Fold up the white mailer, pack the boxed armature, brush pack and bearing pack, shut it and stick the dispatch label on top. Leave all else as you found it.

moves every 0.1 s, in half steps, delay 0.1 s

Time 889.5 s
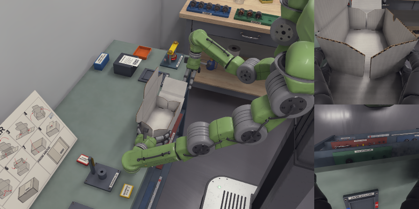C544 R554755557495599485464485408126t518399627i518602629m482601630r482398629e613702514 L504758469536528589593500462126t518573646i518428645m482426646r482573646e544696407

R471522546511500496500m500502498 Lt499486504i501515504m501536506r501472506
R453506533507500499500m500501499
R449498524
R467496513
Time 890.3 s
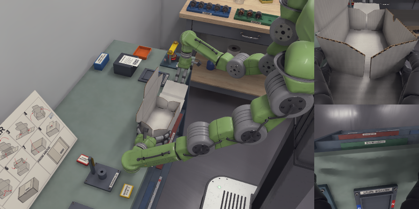C544 R544759567497600491464491407126t518399627i518602629m482601629r482398629e604700521 L504758469536529589593500462126t518573646i518428645m482427646r482573646e545696407

Lt500491503i500508503m500522506r500483505
Lt500499500i500501500m500504501r500497501
R500498500 Lt500501500i500499500m500499500r500501500
Lt500501500i500499500m500499500r500501500
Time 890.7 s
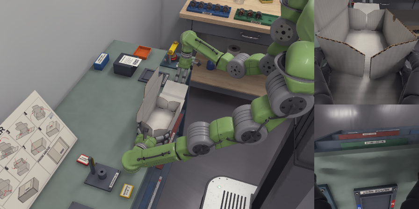C544 R544759567497600491464491407126t518399627i518602629m482601629r482398629e604700521 L504758469536529589593500462126t518574645i518426644m482425645r482574646e544696407

Lt500502500i500499500m500499500r500501500
Lt500502500i500499501m500499500r500501500
Lt500502499i500498501m500497499r500502499
Lt500501499m500498499r500502499
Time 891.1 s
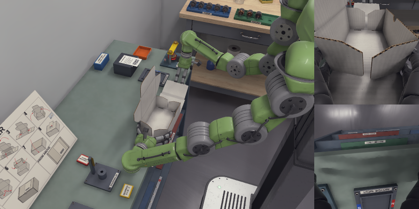C544 R544759567497600491464491407126t518399627i518602629m482601629r482398629e604700521 L504758469536529589593500462126t518578644i518421643m482423645r482578645e545696407

Li500502502m500499500
Li500504503m500501500
Li500505503
Rm500502499 Lt501497502i500509504m500505502r500496502
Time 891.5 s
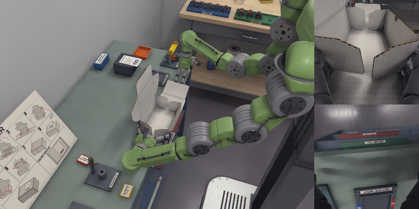C544 R544759567497600491464491407126t518399627i518602629m482601630r482398629e604700521 L504758469536529589593500462126t518580643i518418643m482422644r482580644e545696407

Lt501492504i500514505m500510504r500489504
Rm500501499 Lt500487505i500520506m500518506r500481506
Lt500486505i500521506m500520505r500478506
Lt500492503i500510504m500513504r500486505
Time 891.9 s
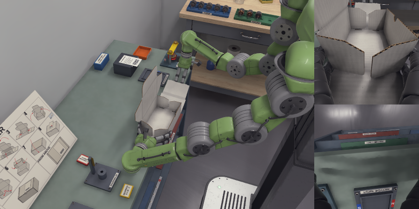C544 R544759567497600491464491407126t518399627i518602629m482602629r482398629e604700521 L504758468536529589593500462126t518575645i518426646m482427647r482576645e545696407

R500492491497502501500 Lt500495502i500505502m500508503r500491503
R499480479495502502500t500502501i500498501m500498501r500501501 Lt500497501i500502501m500506502r500494502
R492458465491500505500i500498502m500498502r500502501 Lt500498501i500502501m500504502r500497502
R485438453488500506500t500506504i500492506m500492506r500508506e496486494 Lt500499500i500501500m500503501r500498501
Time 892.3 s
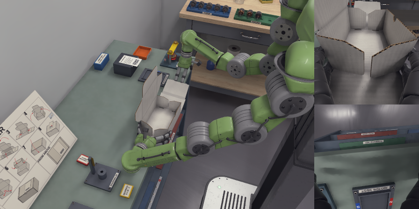C544 R543757566496599489463489408126t518399627i518601629m482601629r482398629e604700521 L504758469536529589593500462126t518576645i518425646m482426646r482575645e544696407

R479434441487500505500t500510507i500484510m500484510r500516510 Lm500502501r500498501
R474440433485500504500t500513509i500479512m500479512r500521512 Lt500499500r500499500
R475454431485500504500t500513508i500480510m500480510r500520511 Li500502501m500501500
R474464433485500504500t500516509i500479507m500478508r500522508 Li500502501m500501500r500499500
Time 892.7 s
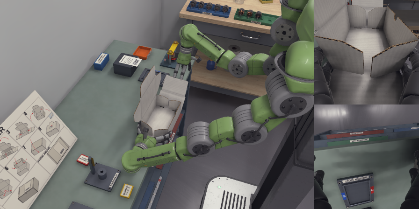C544 R538743551491598480464478409126t518412636i518582641m482583641r482417641e604695517 L504758468536529589593500462126t518577644i518423644m482426646r482577645e544695407

R475474435485498504500t500515508i500481506m500480506r500520506 Lt500499501r500499500
R477482441486498507500t500496500i500514494m500512495r500489495 Li500502501
R488492461491500505500i500524490
R496496485i500526488 Lm500499500r500500501
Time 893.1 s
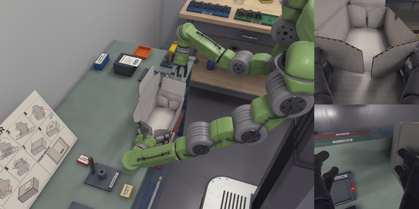C544 R533739538488595471465468412126t518421642i518574645m482573645r482426645e604693514 L504758468536529589593500462126t518579644i518422644m482426646r482578644e544695407

Ri500517490 Lt500499500
Lt500498501r500499501
Rm500501499
Ri500502499
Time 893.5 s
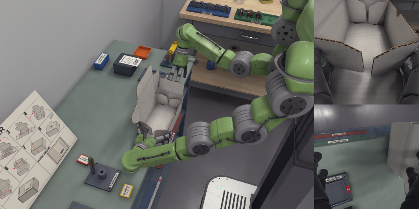C544 R532738537488595470465468412126t518414640i518593635m482585640r482415640e604693514 L504758468536529589593500462126t518579644i518421644m482425646r482578645e544695407

Ri500500501
R502498496497500501500t500504502i500502497m500497502r500504502 Lt500498501
R501500494492500503500t500504503i500494503m500496503
R497504492487500505500t500504503i500492504m500496503r500505503
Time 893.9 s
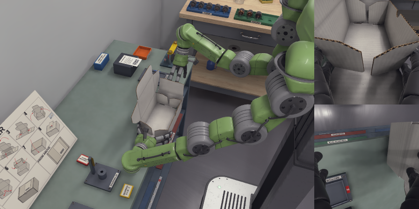C544 R532738537487594467466465413126t518417641i518592635m482583641r482417641e604693515 L504758468536529589593500462126t518579644i518421644m482425646r482578645e544695407

R497506492483500508500t500503502i500489507m500495503
R498506490480500508500t500503502i500489507m500494503r500503502
R497508488478500509500i500490506m500495503r500504502
R497508488478500509500t500505503i500491505m500493503r500506504
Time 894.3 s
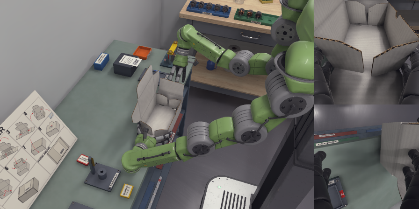C544 R531740535483588456468453418126t518421644i518579643m482578644r482421643e604693516 L504758468536529589593500462126t518579644i518421644m482425646r482578645e544696407

R498508486475500510500t500510503i500492503m500496502r500509503
R496510485475500510500t500510502i500492501m500494501r500511502
R496510485475502510500t500508500m500495500r500506500
R496510485474502512500t500505500i500495500m500493500r500505500
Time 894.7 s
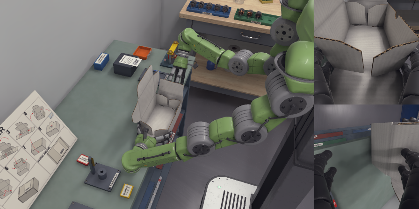C544 R529742531476575439472434430119t518432647i518568647m482569647r482432647e604694519 L504758468536529589593500462126t518579644i518421644m482425646r482578645e545696407

R496508485473500511500i500495500r500505500
R496508485473500511500t500504500i500495500m500494500r500505500
R496506485473500511500t500508500i500495500r500505500
R496504485473500511500t500509500i500495500m500494500r500505500
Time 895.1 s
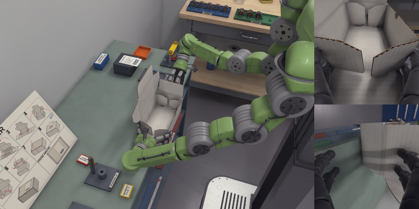C544 R528743528471561426478421444109t518437647i518562647m482562647r482437647e603695522 L504758468536529589593500462126t518579644i518421644m482425646r482578645e545696407

R496504485474500512500t500508500i500495500r500505500
R496502485474500512500t500507500i500493500m500494500r500508500
R498502486475500510500t500506500i500495500m500496500r500505500
R498500486475502510500t500506500i500493500m500494500r500507500
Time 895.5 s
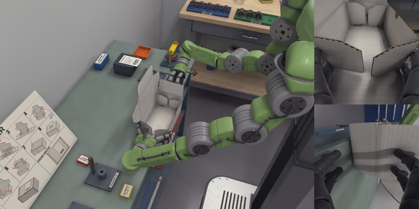C544 R527744525467542416485409461091t518447647i518555647m482555647r482445647e601696525 L504758468536529589593500462126t518579644i518421644m482425646r482578645e545696407

R497500488475502510500t500505500r500505500
R497498488478500509500t500505500i500493500m500494500r500508500
R497496488480500508500t500506500m500491500r500505500
R499498488480500508500t500506500i500495500m500496500r500505500
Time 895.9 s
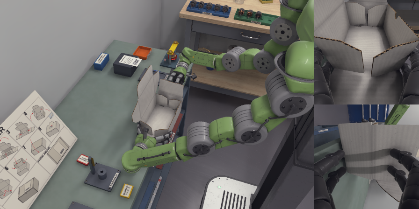C544 R526743522464523410492403478078t518454647i518548647m482548647r482452646e599696529 L504758469536529589593500462126t518579644i518421644m482425646r482578645e545696407

R500500491481500507500i500495500m500496500r500505500
R499500493486500507500t500498500i500495500m500496500r500505500
R500500496492500503500t500501500r500504500
Rt500506500i500493500m500493500r500507500
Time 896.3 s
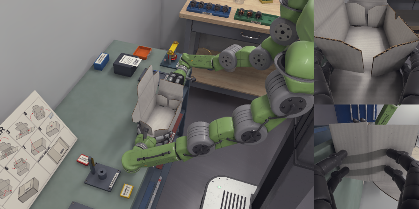C544 R525743520463510408497400491068t518457647i518542647m482541647r482458646e595695532 L504758469536529589593500462126t518579644i518421644m482425646r482578645e545696407

R504498497t500513498i500485498m500485498r500515498
Rt500499500i500501500m500501500r500499500
Rt500495500i500505500m500506500r500495500
Ri500508501m500510501
